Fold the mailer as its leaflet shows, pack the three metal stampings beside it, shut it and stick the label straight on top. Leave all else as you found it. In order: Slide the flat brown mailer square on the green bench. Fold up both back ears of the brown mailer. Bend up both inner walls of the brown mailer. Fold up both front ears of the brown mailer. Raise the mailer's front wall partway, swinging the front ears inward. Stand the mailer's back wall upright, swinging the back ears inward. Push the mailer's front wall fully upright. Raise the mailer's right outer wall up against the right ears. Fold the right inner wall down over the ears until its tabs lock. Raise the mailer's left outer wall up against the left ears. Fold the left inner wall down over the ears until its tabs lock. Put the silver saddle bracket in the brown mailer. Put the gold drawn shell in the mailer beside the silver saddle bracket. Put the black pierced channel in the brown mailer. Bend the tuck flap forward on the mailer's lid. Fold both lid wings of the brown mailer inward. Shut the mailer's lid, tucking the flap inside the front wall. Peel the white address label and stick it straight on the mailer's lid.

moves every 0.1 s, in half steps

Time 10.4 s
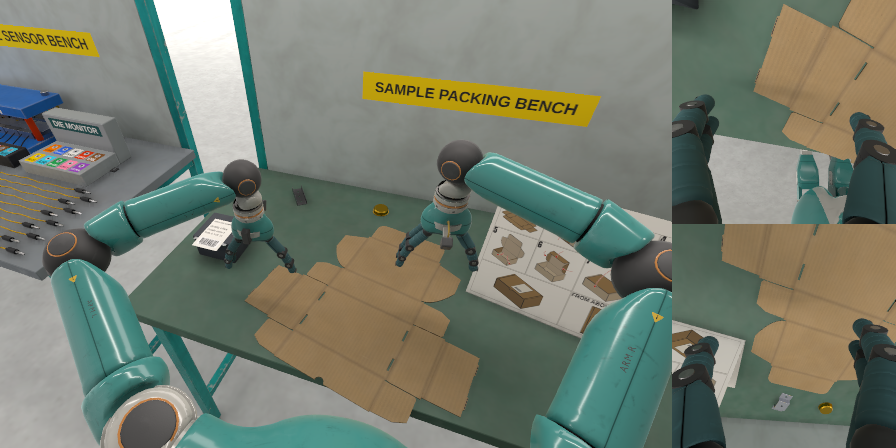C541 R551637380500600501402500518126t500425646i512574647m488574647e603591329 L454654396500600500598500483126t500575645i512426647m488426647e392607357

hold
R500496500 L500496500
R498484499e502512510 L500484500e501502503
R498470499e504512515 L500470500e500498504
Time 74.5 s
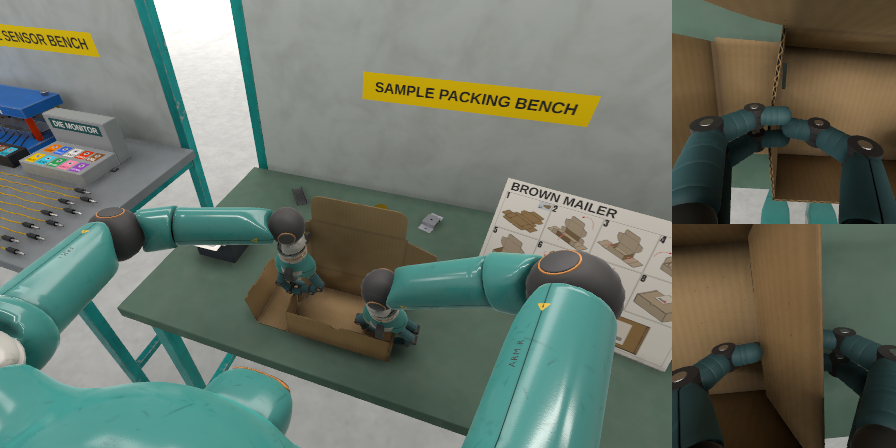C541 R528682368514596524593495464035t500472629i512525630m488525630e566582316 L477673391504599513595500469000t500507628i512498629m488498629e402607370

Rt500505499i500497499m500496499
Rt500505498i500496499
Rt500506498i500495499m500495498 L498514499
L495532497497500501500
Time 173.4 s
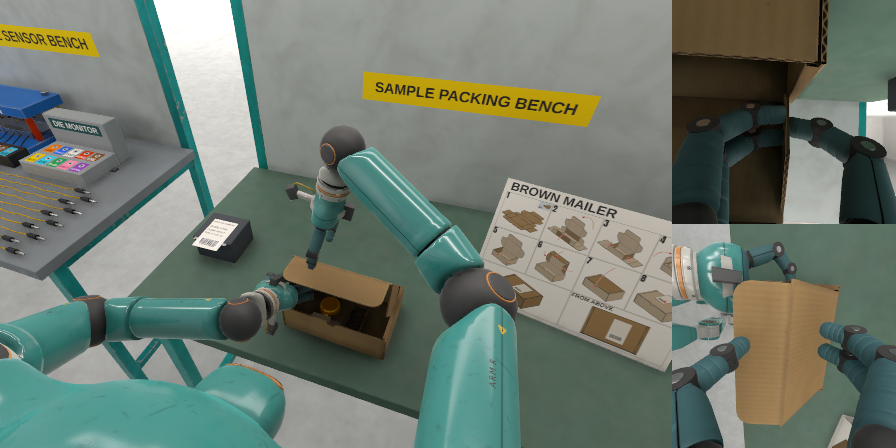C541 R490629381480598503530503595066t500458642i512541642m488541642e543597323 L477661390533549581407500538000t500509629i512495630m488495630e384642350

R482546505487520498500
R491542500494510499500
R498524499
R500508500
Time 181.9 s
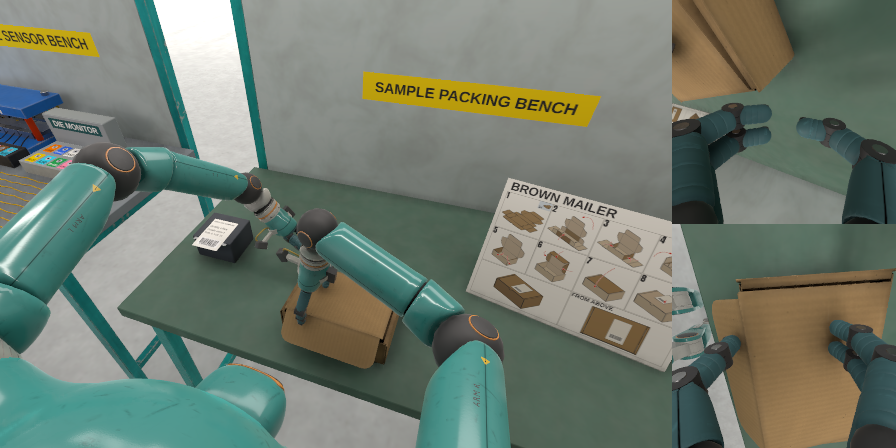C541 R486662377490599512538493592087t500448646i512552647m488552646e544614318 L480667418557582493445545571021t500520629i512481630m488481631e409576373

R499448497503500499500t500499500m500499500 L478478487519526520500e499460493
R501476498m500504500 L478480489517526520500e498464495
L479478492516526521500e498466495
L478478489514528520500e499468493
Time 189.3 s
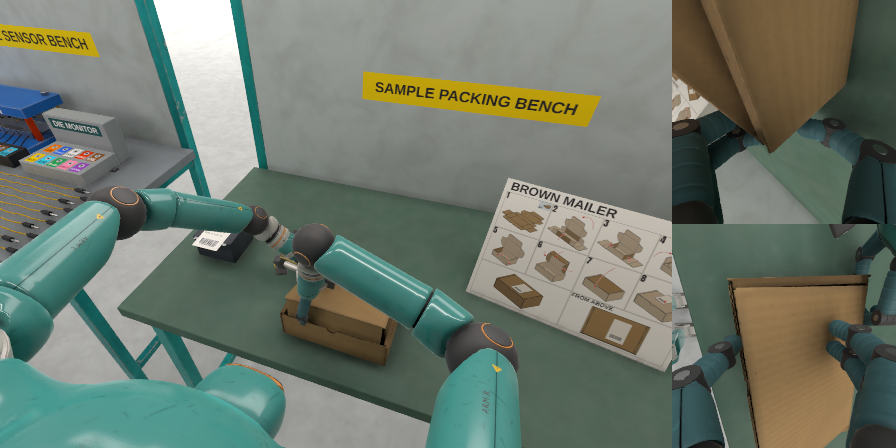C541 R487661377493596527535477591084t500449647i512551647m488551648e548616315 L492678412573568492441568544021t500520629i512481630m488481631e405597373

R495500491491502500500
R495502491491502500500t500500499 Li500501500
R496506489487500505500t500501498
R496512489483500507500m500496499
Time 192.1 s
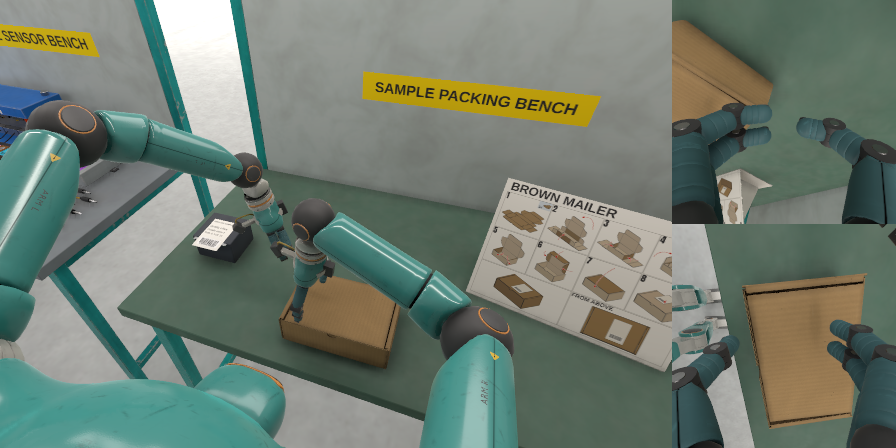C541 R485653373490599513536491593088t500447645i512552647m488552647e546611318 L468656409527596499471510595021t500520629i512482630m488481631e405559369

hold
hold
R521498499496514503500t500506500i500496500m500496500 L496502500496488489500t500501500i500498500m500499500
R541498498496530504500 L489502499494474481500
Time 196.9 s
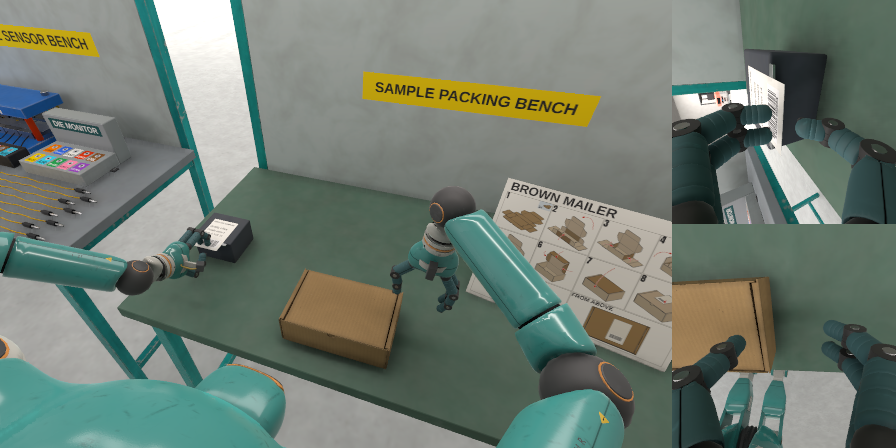C541 R543650369492600503594509468075t500453646i512546647m488546647e572610299 L411670424529547583484588456020t500519629i512482630m488482630e345594349

L508502524t500501501m500499501
L506502514i500499501
Lm500499500
hold
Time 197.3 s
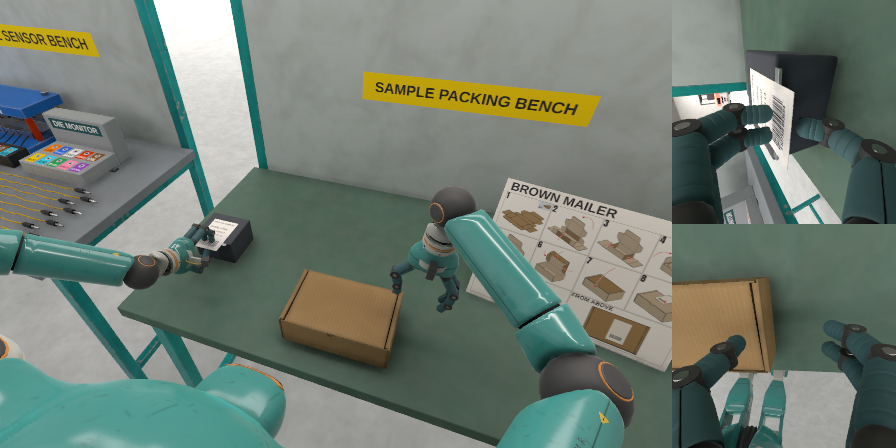C541 R543650369492600503594509468075t500453646i512546647m488546647e572610299 L413670428529547583484588456020t500519630i512482630m488482631e346595350

Lt500495500i500504500m500505500
hold
Lt500495500i500505500m500505500
Lt500497500i500505500m500505500
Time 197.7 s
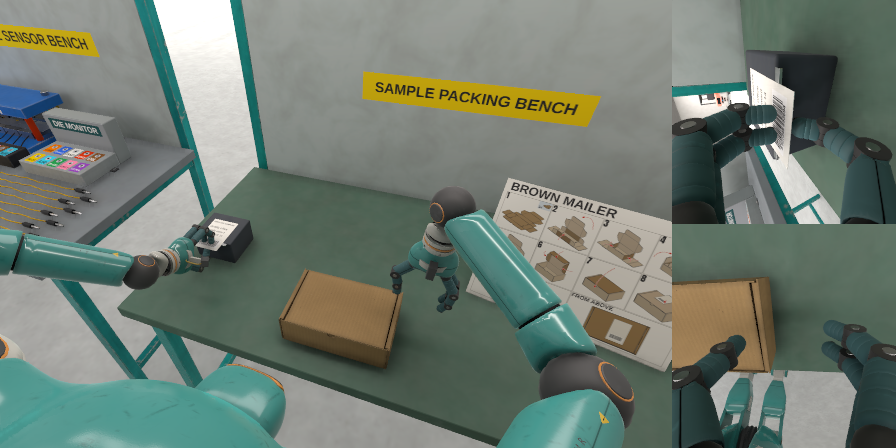C541 R543650369492600503594509468075t500453646i512546647m488546647e572610299 L413670428529547583484588456010t500514629i512486630m488487631e346595350

Lt500497500i500505500m500505500
Lt500497500i500505500m500505500
Lt500496500i500505500m500505500
Lt500496500i500505501m500500499
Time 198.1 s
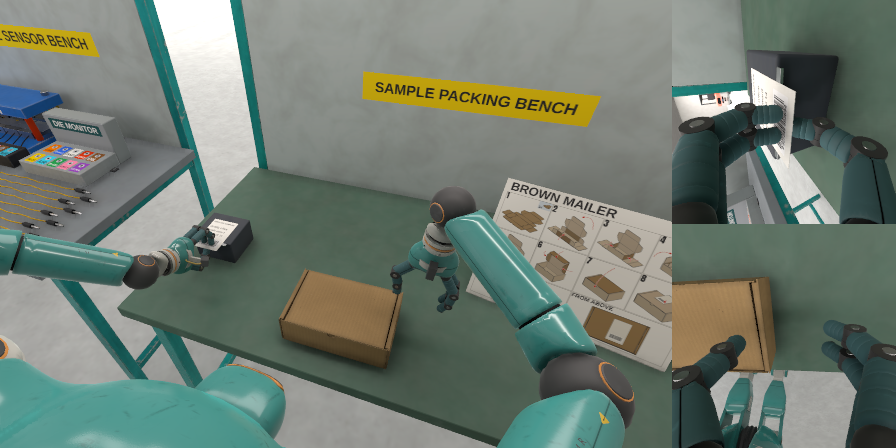C541 R543650369492600503594509468075t500453646i512546647m488546647e572609299 L412670428529547583484588456003t500511630i512491631m488491632e346595350

Lt500496500i500499500
Lt500500499i500501499m500502499
Lt500498497i500504498m500504499
Lt500496496i500507497m500507498
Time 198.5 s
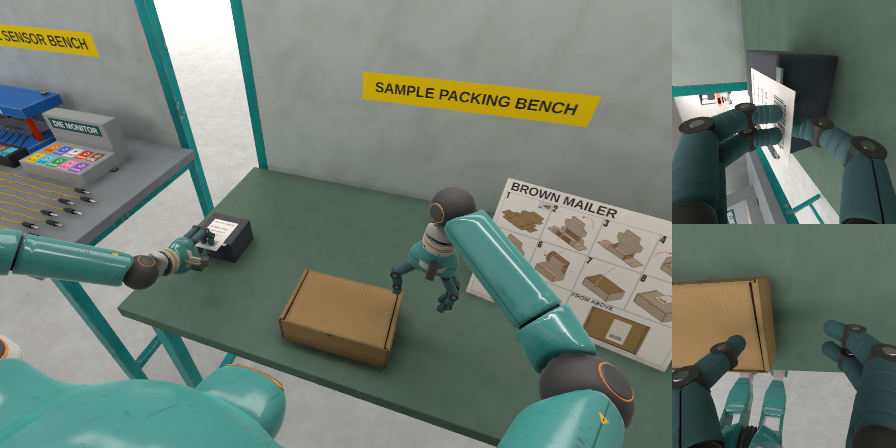C541 R543650369492600503594509468075t500453646i512546647m488546647e572610299 L412670428529547583485588456003t500511630i512491631m488491630e346595350

Lt500493495i500507496m500507497
hold
hold
hold
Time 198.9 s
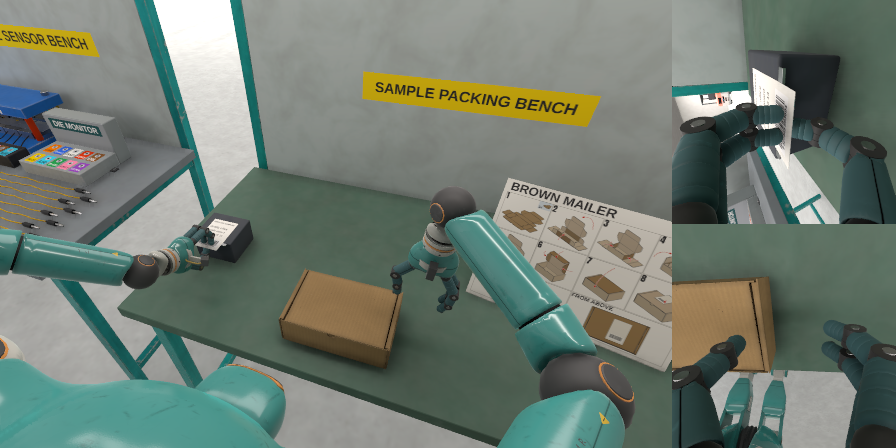C541 R543650369492600503594509468075t500453646i512546647m488546647e572610299 L413669429529546584484589456001t500510629i512492630m488492630e346595350

L499492497
L497478496
L496464489t500495497i500506497m500507497
L494454481t500495497
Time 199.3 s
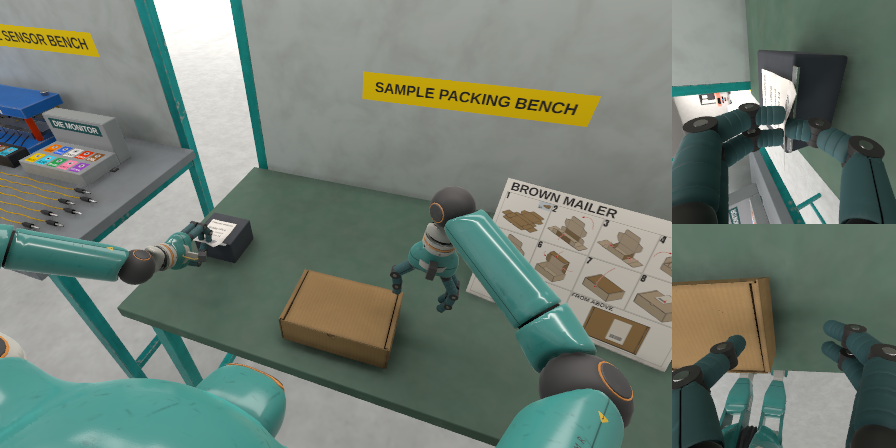C541 R543650369492600503594509468075t500453646i512546647m488546647e572610299 L412665428529547583484588456000t500507628i512494629m488494629e345592349

L490444475e483452480
L489442468e477448473
L485436454e470444461
L481442444e472442457
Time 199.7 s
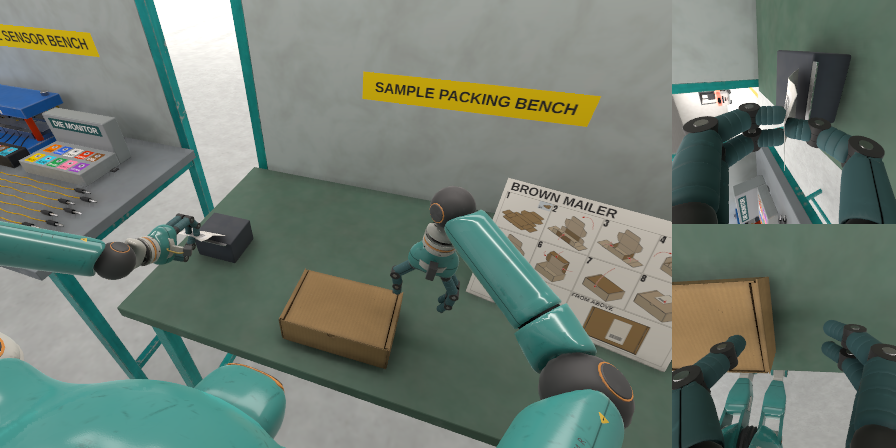C541 R543651369492600503594509468075t500453646i512546647m488546647e572609299 L409651419529547583484588456000t500508628i512494629m488495629e340581343

L487458463e480462468
L495486487e493488488
hold
L501500503
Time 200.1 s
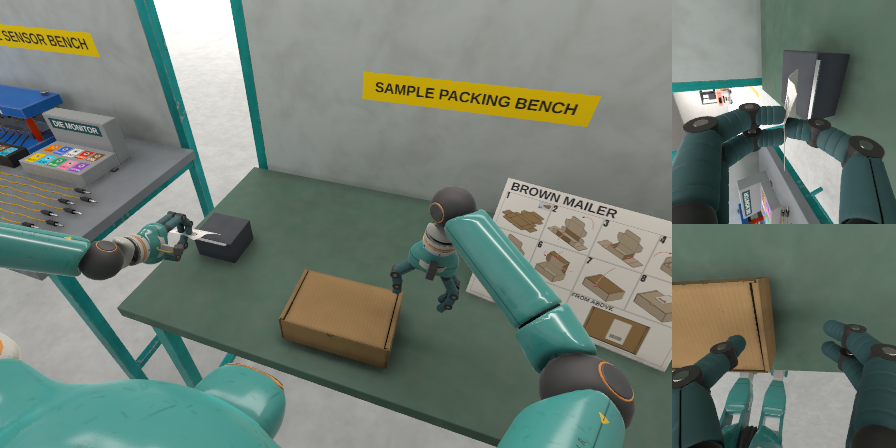C541 R543650369492600503594509468075t500453646i512546647m488546647e572609299 L408647416529547583485588456000t500508628i512494629m488495629e337576339

L506502496
L537500480
L570500466497500501500
L588502457
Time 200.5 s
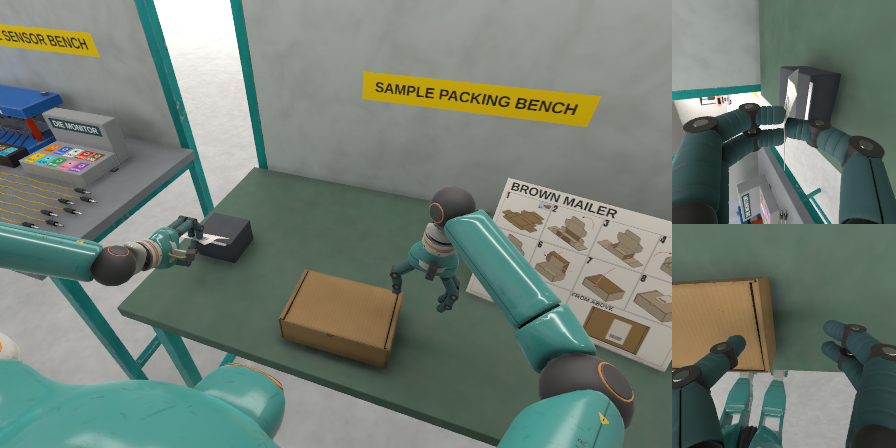C541 R543650369492600503594509468075t500453646i512546647m488546647e572609299 L418648410529548583484588455000t500508628i512494629m488495629e340579343

L591502456497500501500
L590500453497500501500e552540557
L589500455497500501500e562540560
L589502455497500501500e570546557
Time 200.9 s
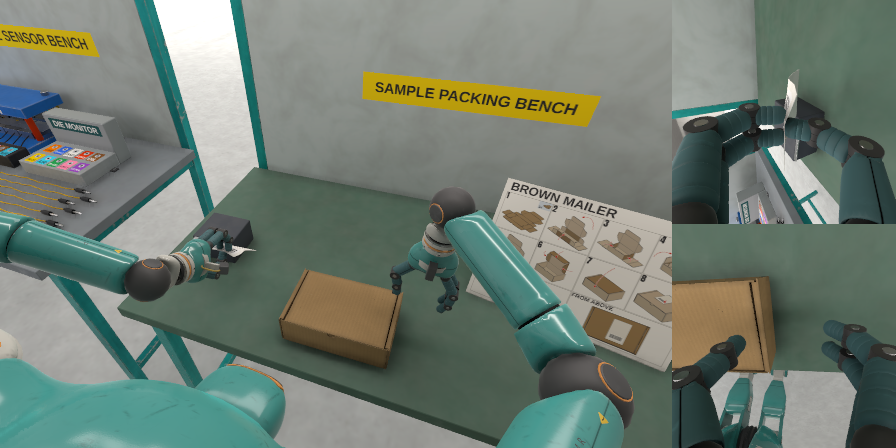C541 R543650369492600503594509468075t500453646i512546647m488546647e572610299 L437648401529550582483587453000t500508628i512494629m488495629e350588354

L589500455497500501500e578548554
L589500455497500501500t500496498m500506496e587548550
L589504455496498500500e595548547
L590498457e603544540
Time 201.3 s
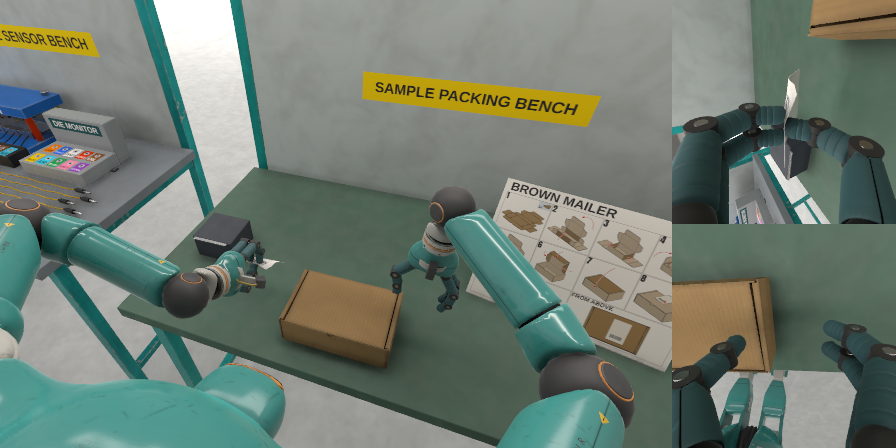C541 R543650369492600503594509468075t500453646i512546647m488546647e572609299 L456648391528552581484586451000t500508628i512494629m488495629e369598365

L589502455497500501500e605542532
L589502455497500501500e608538524
L589502455497500501500e611534515
L589502455497500501500e610532507
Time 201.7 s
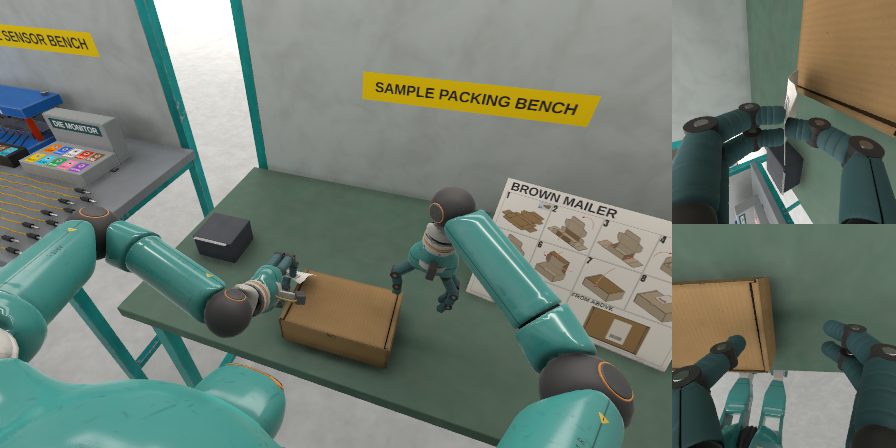C541 R543650369492600503594509468075t500453646i512546647m488546647e572609299 L475649381528553580483585450000t500508628i512494629m488495629e392607370

L589500455497500501500e610526498
L589500455497500501500e606522492
L589500455497500501500e604518484
L587502454497500501500e600516478
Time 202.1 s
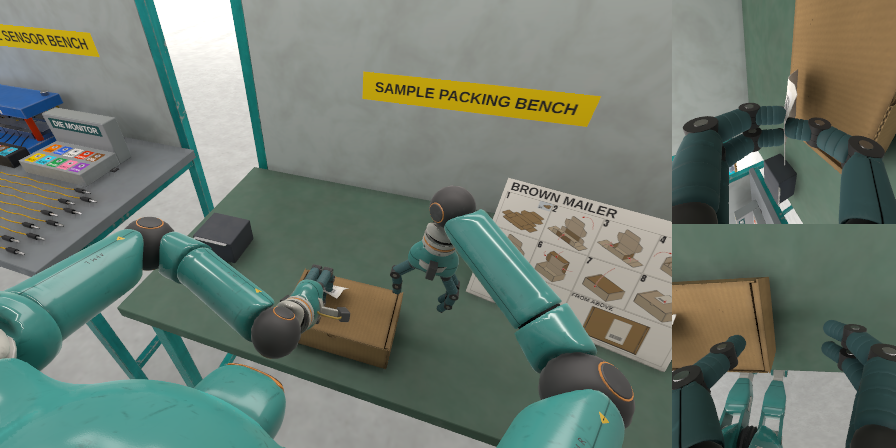C541 R543650369492600503594509468075t500453646i512546647m488546647e572609299 L495649371527555579482583448000t500508628i512494629m488495629e416612369

L581502457497500501500e590512475
L551500474
L518498491
hold
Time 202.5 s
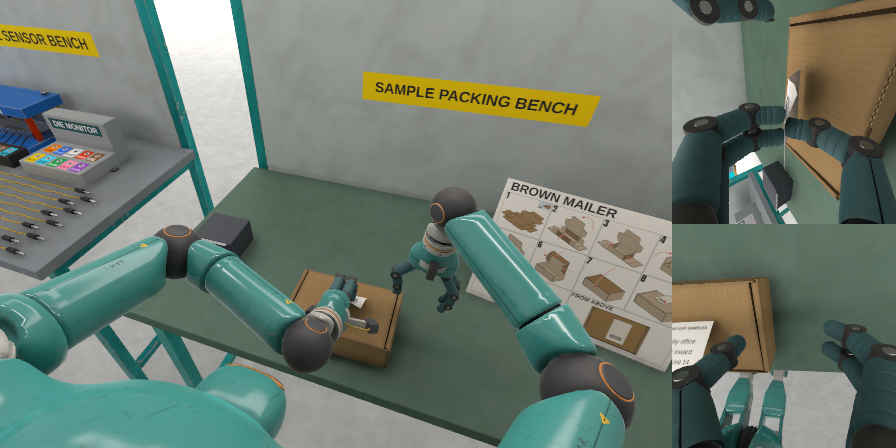C541 R543650369492600503594509468075t500453646i512546647m488546647e572609299 L504649367526556579482583447000t500508628i512494629m488495629e428613365

hold
hold
hold
R469502518 L502514501495500502500
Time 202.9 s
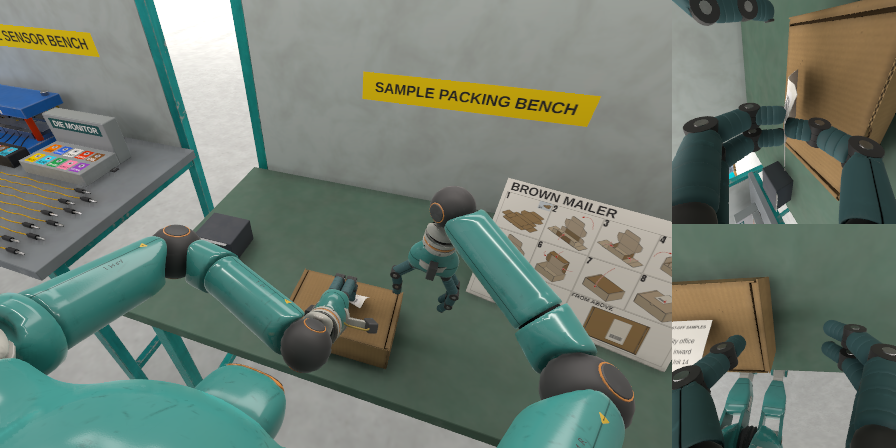C541 R543650369492600503594509468075t500453646i512546647m488546647e572609299 L504649367527556578482583447000t500508628i512494629m488495629e428613365

R438504536 L503524504489500504500
R423504542 L502530505487500503500
R426504542 L502528505487500503500
R427508540 L503528504487500505500
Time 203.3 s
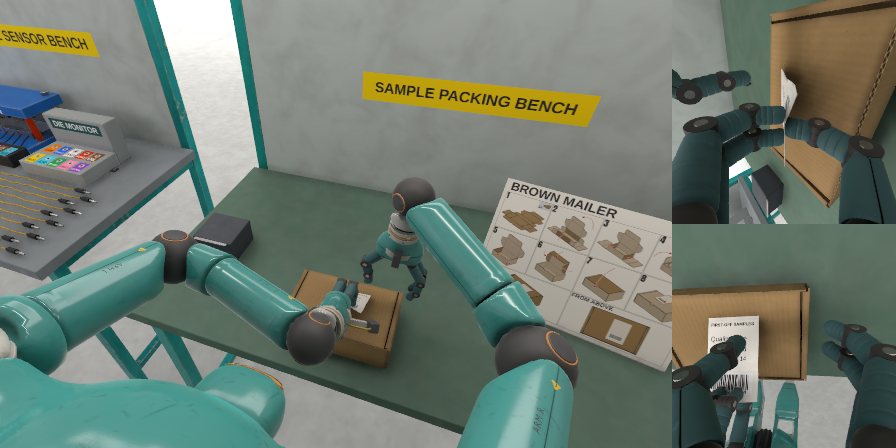C541 R527651379492600503594509468076t500453646i512546647m488546647e562610309 L504655367525564573480577439000t500508628i512494629m488495629e427616364

R426512537500498500500 L504528502487500505500
R425518534 L503528504489500504500
R430522530e447496532 L503526504489500504500
R457516519 L502518501
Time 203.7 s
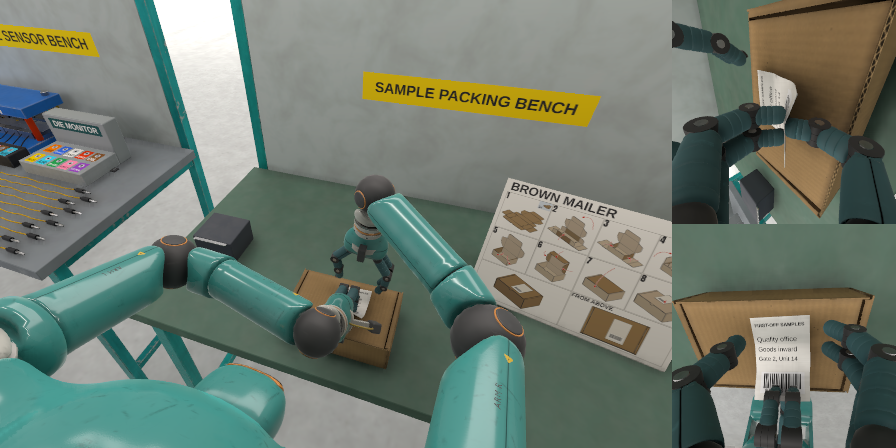C541 R513655385492600502595509469076t500453646i512546647m488546647e549609317 L504661368523570568478572434000t500508628i512494629m488495629e426618364

R486504506
hold
hold
hold
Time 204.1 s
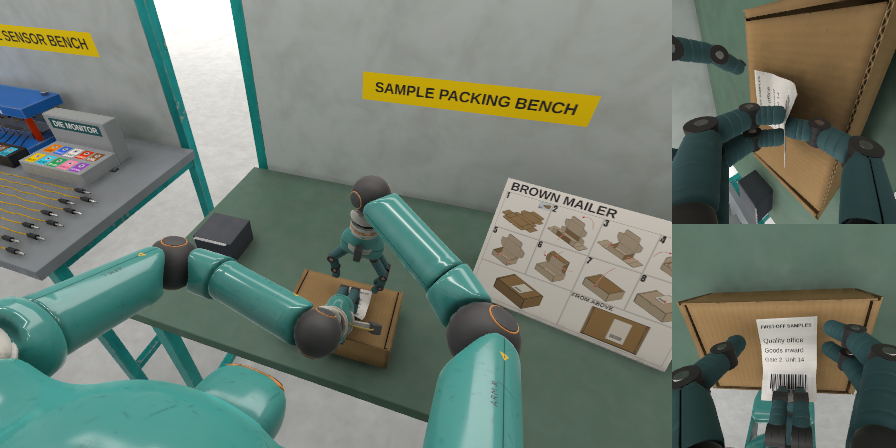C541 R511655386492600503595509469076t500453646i512546647m488546647e548609318 L505662368522570567478571433000t500508628i512494629m488495629e426619363

Lt500496499i500504499m500507495
L499498502
hold
hold
Lt500495498i500505498
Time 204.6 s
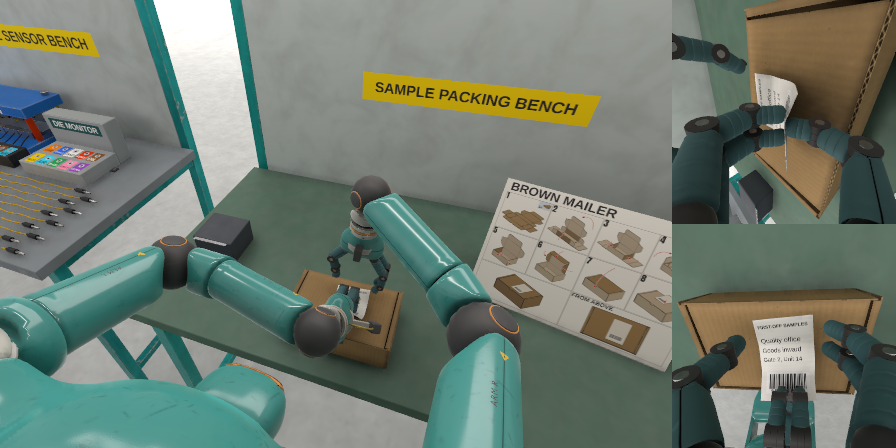C541 R511655386492600503595509469076t500453646i512546647m488546647e548609318 L504661368522570567478571433000t500508629i512494630m488496629e426618363

hold
hold
R512498499 L502486505e499486506
R521496497 L504474511e500478509
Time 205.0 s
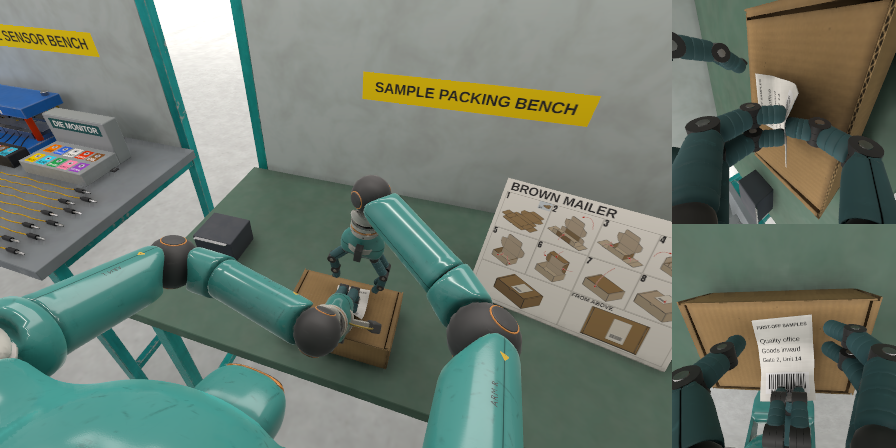C541 R512655386492600503595509469076t500453646i512546647m488546647e548609318 L505660368522570567478571433000t500508629i512495631m488496629e426617364

R526496497 L505466513
R523498498 L504468515499502502500
R521498499 L504468515
R516498499 L505468513498502499500
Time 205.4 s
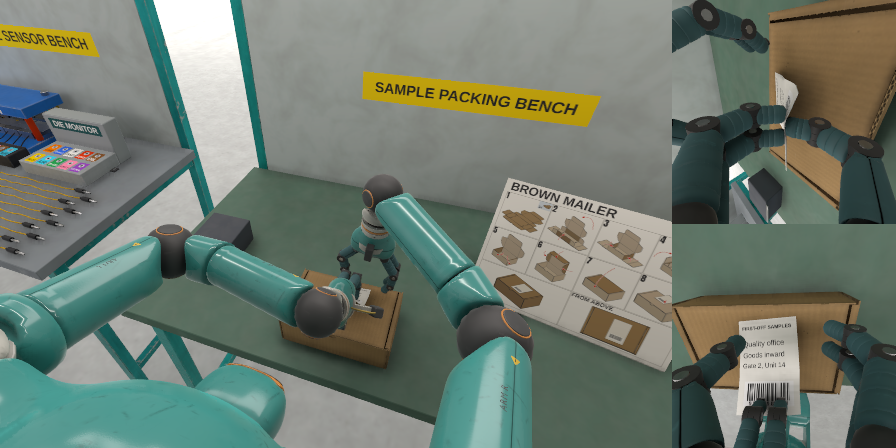C541 R517655385492600503595509469076t500453646i512546647m488546647e551609316 L505653371523571567477571433000t500508629i512495631m488496629e426613366

R513498500 L505470513500504500500i500506496m500506496
R511498501 L504474511500506500500
L500486504500508500500
L499498497500508500500
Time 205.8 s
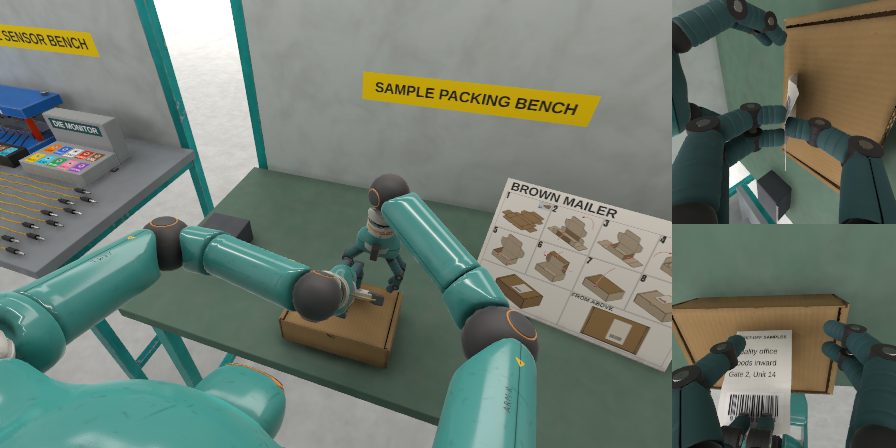C541 R519654385492600503595509469076t500453646i512546647m488546647e552608316 L506648373526571566474571434000t500508629i512495630m488495629e424610367

R493500501 L497514492500506500500
R487500500 L496524489
R484502501 L495530488e496512498
R484502501 L495532487
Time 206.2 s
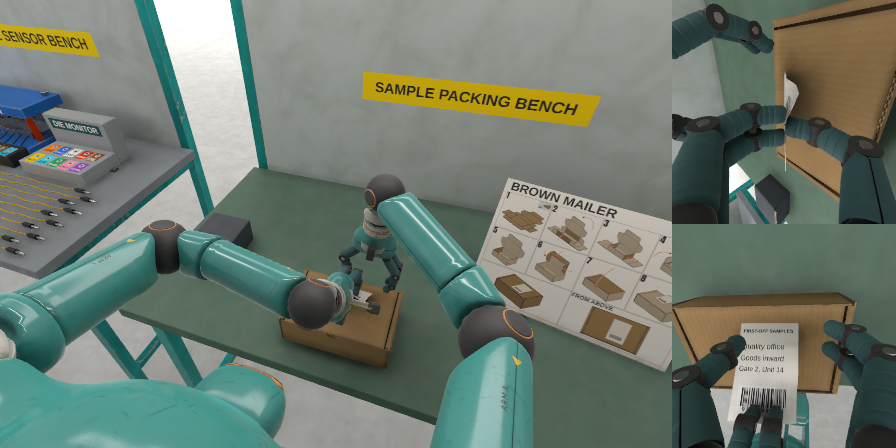C541 R517654385492600503595509469076t500453646i512546647m488546647e551609317 L505653371527571565472570435000t500508629i512495630m488495629e423612367

R482504500 L495532487
R479502501 L497532487
R477504502 L496530489500502500500
R479504503 L496526489
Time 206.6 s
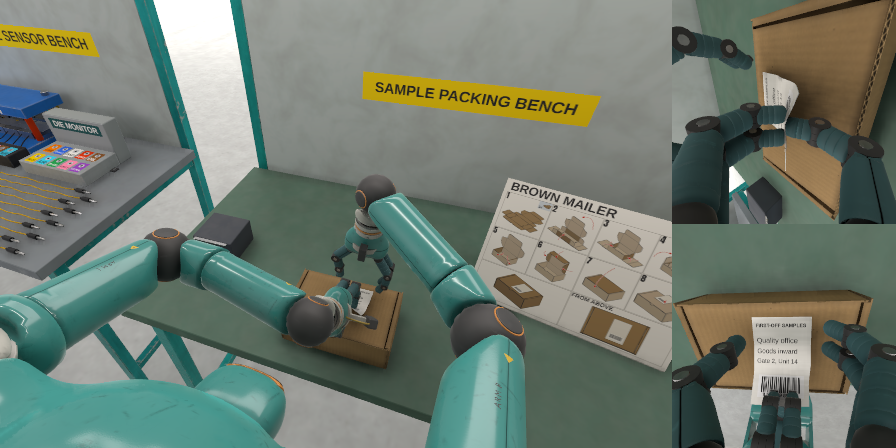C541 R513655386492600503595509469076t500453646i512546647m488546647e549609318 L505659369528571565472571435000t500508629i512495630m488495629e423616365

L496518494
R496500500
hold
hold
